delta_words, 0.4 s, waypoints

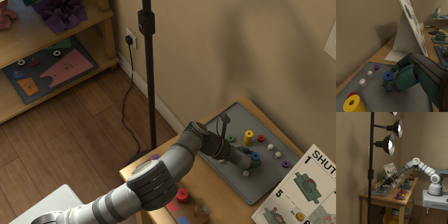R 255 1159 631, 61 67 43, 57 0 -82, 11, tips 13 22 104, 13 55 105, 6 37 59. Base. Camera 1214, 0 83 56, 100 0 0

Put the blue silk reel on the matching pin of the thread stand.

R left 54 up 40 near 48 cw 6 close 11t501510498i501490497m500500497 B500500500
